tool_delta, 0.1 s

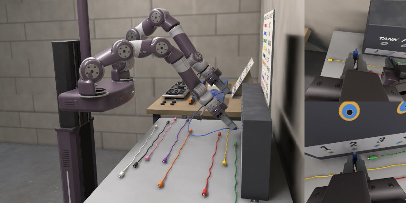R 353 439 1426, 66 71 -25, -26 -9 -96, 12. L 357 302 1581, 70 71 -6, -25 17 -95, 12. Base. Camera 510, -1 21 98, 100 3 0

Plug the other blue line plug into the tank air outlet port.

R508500507500500500488 L500500499500500500488 B500500500
